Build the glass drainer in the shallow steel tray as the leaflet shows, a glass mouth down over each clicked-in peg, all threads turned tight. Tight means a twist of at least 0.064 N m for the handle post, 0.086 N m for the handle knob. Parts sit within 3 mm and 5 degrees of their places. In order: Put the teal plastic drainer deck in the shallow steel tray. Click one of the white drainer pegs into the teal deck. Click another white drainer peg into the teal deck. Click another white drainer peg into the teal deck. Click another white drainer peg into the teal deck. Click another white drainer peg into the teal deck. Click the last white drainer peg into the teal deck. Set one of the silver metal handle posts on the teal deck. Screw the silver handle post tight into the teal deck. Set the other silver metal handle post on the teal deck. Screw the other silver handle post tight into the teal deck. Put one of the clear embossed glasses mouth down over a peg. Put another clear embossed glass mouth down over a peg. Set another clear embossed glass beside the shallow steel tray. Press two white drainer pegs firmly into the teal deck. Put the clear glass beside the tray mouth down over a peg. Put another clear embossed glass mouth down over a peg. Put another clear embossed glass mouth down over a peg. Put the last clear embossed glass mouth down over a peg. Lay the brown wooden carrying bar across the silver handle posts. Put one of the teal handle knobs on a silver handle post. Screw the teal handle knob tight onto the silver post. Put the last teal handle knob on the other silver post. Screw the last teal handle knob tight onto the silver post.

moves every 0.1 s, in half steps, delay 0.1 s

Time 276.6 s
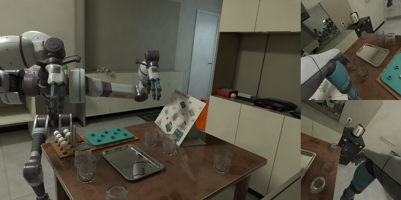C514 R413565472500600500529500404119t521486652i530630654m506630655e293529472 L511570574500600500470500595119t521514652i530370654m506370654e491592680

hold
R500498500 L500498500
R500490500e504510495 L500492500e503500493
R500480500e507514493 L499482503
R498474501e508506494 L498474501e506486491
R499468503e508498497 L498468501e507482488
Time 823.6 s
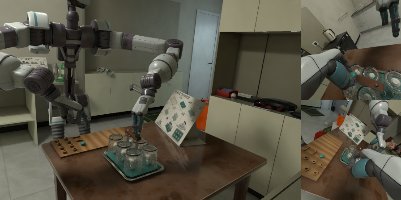C514 R423593475499600499584501554000t544596617i540636650m507550580e294516469 L495595487500600495522504597009t524461653i523420655m509444586e543501614

Lt497492498i503509498
Lt496491498i505509498
Lt494491498i506510497
Lt494489498i506511497
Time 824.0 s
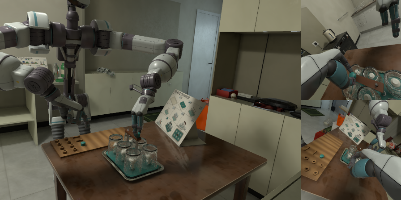C514 R423593475499600499584501554000t544596617i540636650m507550580e294516469 L495595487500600495522505597008t520461653i527421656m509444586e543501614

Lt495488498i506511497
Lt496488499i504512498
Lt498488499i503512498
Lt496496500i503504500
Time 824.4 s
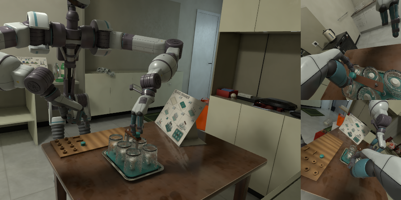C514 R423593475499600499584501554000t544596617i540636650m507550580e294516469 L495595488500600495522504597001t510456653i536425655m509444586e543501614

Lt496499500i504501500
Lt495502500i504498500
Lt498503500i502497500
Lt505507500i495493500
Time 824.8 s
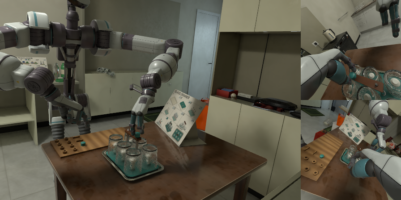C514 R423593475499600499584501554000t544596617i540636650m507550580e294516469 L495595488500600495522504597000t504456654i541426655m509444586e543501614

Lt513509500i487491500
Lt518508500i483492500
Lt514504499i487497499
Lt508498499i494504499
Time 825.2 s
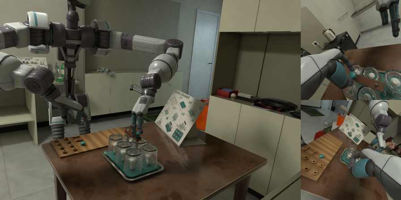C514 R423593475499600499584501554000t544596617i540636650m507550580e294516469 L495595487500600495522504597014t519464654i526416656m509444586e543501614

Lt503492499i499509499
Lt501490499i501511499
Lt499492499
Lt497492498i502509498
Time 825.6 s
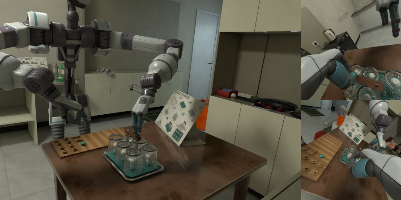C514 R423593475499600499584501554000t544596617i540636650m507550580e294516469 L495595487500600495522504597008t524461653i523420655m509444586e543501614

Lt496492498i504509498
Lt495491498i506509497
Lt494490498i507510497
Lt494489498i506511497
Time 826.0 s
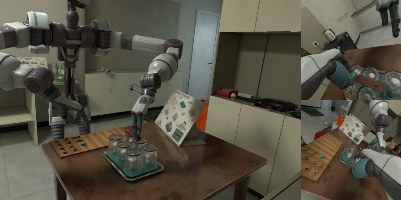C514 R423593475499600499584501554000t544596617i540636650m507550580e294516469 L495595487500600495522504597007t518460653i528421655m509444586e543501614

Lt495488499i505512498
Lt497488499i503512498
Lt499488499i501512498
Lt496498500i503502500
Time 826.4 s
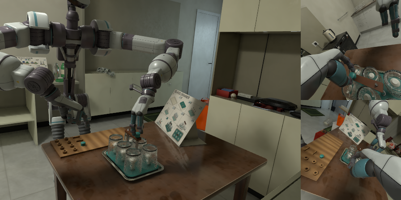C514 R422593475499600499584501554000t544596617i540636650m507550580e294516469 L495594488500600495522504597000t509455653i537426655m509444586e543501614

Lt495501500i504499500
Lt497503500i504497500
Lt502506500i499494500
Lt510509500i490492500
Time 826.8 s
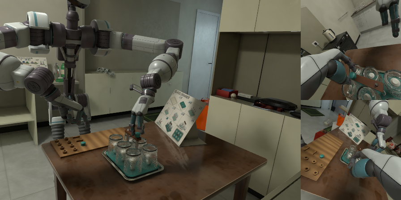C514 R423593475499600499584501554000t544596617i540636650m507550580e294516469 L495595487500600496522504597001t504456653i541425655m509444586e543501614

Lt517510500i484492500
Lt517507500i485495500
Lt510500499i491501499
Lt504493499i497507499
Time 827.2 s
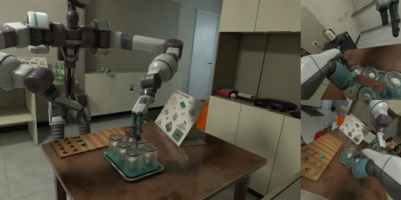C514 R423593475499600499584501554000t544596617i540636650m507550580e294516469 L495595487500600495522504597015t522465654i525416655m509444586e543501614

Lt501489498i501511498
Lt499491499i502510499
Lt498492498i502509498
Lt497492498i503509498
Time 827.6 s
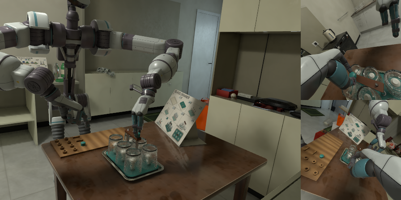C514 R423593475499600499584501554000t544596617i540636650m507550580e294516469 L495595487500600495522504597009t524461653i524420655m509444586e543501614

Lt495491498i504510497
Lt494490498i506510497
Lt494489499i506511498
Lt495488499i506512498
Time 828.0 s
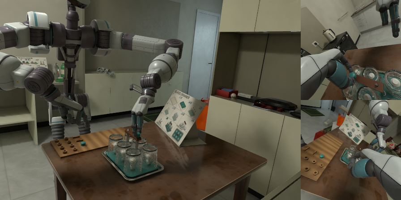C514 R422593475499600499584501554000t544596617i540636650m507550580e294516469 L495595487500600495522504597007t516460653i529421655m509444586e543501614

Lt497488499i505512498
Lt498488499i502512498
Lt496497500i503503500
Lt496500500i504500500
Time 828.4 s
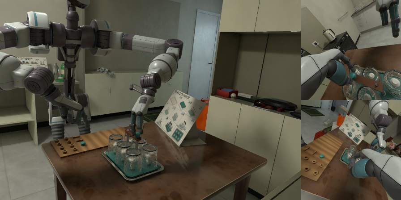C514 R423593475499600499584501554000t544596617i540636650m507550580e294516469 L495594488500600495522504597000t508454654i538427656m509444586e543501614

Lt496502500i504498500
Lt500505500i501496500
Lt507508500i494492500
Lt515510500i486491500
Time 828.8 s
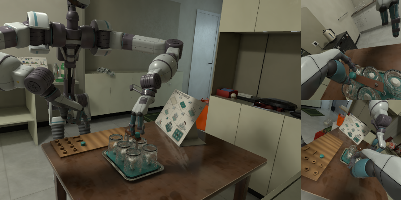C514 R423593475499600499584501554000t544596617i540636650m507550580e294516469 L495595487500600495522504597002t505457654i541424656m509444586e543501614

Lt517508499i483493499
Lt513503499i488498499
Lt506496499i495505499
Lt502491499i500509499
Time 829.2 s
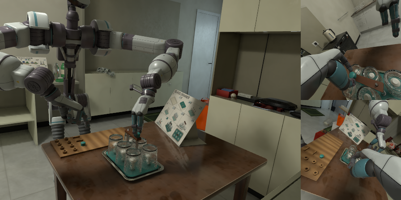C514 R423593475499600499584501554000t544596617i540636650m507550580e294516469 L495595487500600495522504597014t523465653i523417655m509444586e543501614

Lt501490499i501511499
Lt498492499
Lt497492498i502509498
Lt495492498i504509498
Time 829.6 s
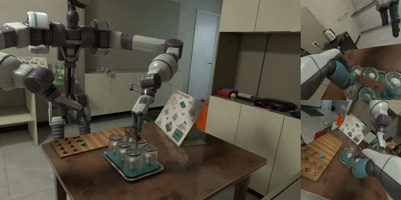C514 R423593475499600499584501554000t544596617i540636650m507550580e294516469 L495594487500600495522504597008t523461654i523420655m509444586e543501614

Lt495491498i506509498
Lt494490498i507510497
Lt494489498i506511497
Lt495488499i505512498
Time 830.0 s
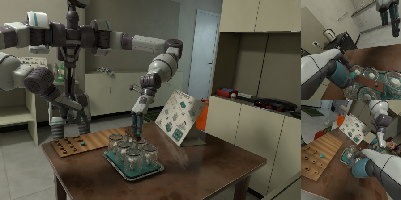C514 R423593475499600499584501554000t544596617i540636650m507550580e294516469 L495595487500600495522504597005t515459653i531422655m509444586e543501614

Lt497488499i503512498
Lt499488499i501511498
Lt496499500i503501500
Lt495502500i505498500
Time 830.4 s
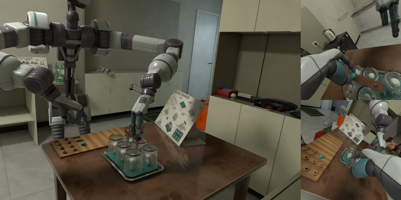C514 R422593475499600499584501554000t544596617i540636650m507550580e294516469 L495594488500600495522504597000t507453653i538428655m509444586e543501614

Lt497504500i503496500
Lt503507500i497493500
Lt512509500i489491500
Lt518509500i484492500
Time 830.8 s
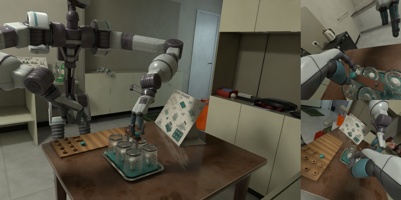C514 R423593475499600499584501554000t544596617i540636650m507550580e294516469 L495595487500600495522504597005t506459654i539422655m509444586e543501614

Lt516505500i487496500
Lt509499499i492502499
Lt504493499i498508499
Lt501489498i501511498
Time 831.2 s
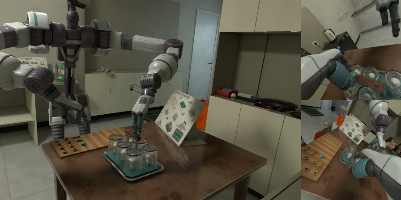C514 R423593475499600499584501554000t544596617i540636650m507550580e294516469 L495595487500600495522504597012t524464653i523418655m509444586e543501614

Lt498491499i501510499
Li502509498
Lt496492498i503509498
Lt495491498i505509498
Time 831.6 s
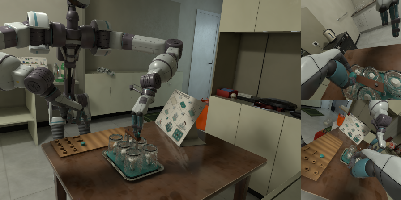C514 R422593475499600499584501554000t544596617i540636650m507550580e294516469 L495594487500600495522504597008t522461654i524420655m509444586e543501614

Lt494490498i506510498
Lt494489498i507511497
Lt495488498i506512497
Lt496488499i504512498
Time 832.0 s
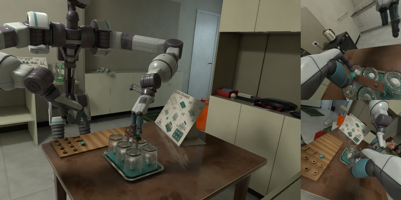C514 R422593475499600499584501554000t544596617i540636650m507550580e294516469 L495595488500600495522504597003t512457653i534423655m509444586e543501614

Lt499488499i502512498
Lt496498500i503503500
Lt495501500i504499500
Lt496503500i504497500
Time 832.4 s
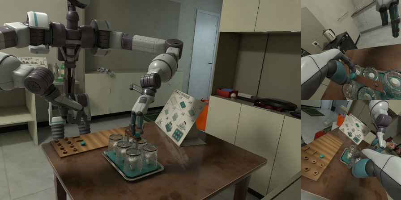C514 R422593475499600499584501554000t544596617i540636650m507550580e294516469 L495594488500600495522504597000t506454653i540427655m509444586e543501614

Lt500506500i499494500
Lt509509500i492491500
Lt516509500i485491500
Lt517507500i484494500
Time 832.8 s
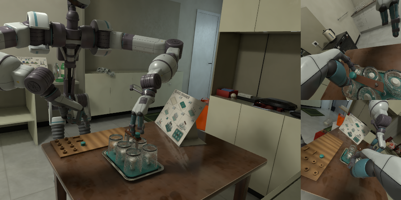C514 R423593475499600499584501554000t544596617i540636650m507550580e294516469 L495595487500600495522504597011t513462654i533418655m509444586e543501614

Lt512501500i490500500
L500502500t505495499i496506499
Lt502490498i501511498
Lt498490498i501511498
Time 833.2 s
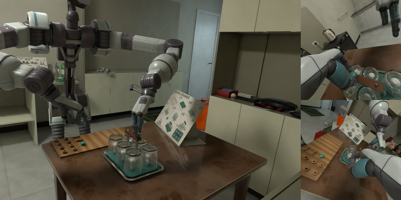C514 R423593475499600499584501554000t544596617i540636650m507550580e294516469 L495595487500600495522504597009t524461653i523419655m509444586e543501614

hold
Lt497492498i502509498
Lt496492498i504509498
Lt495491499i507510498
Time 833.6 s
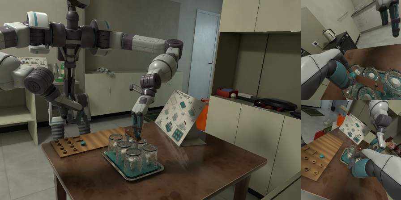C514 R422593475499600499584501554000t544596617i540636650m507550580e294516469 L495595487500600495522504597008t521461653i525420655m509444586e543501614

Lt494489499i507511498
Lt494488499i506512498
Lt496488498i504512497
Lt498488498i503512497
